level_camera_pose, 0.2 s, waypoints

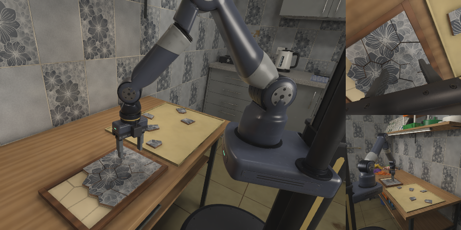R -117 407 571, -1 100 0, 72 0 69, 68. Base. Camera 479, 3 41 91, 100 -8 0
R471602393499600500572500569068 B500500500

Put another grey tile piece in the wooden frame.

R476602402501600501560499580068
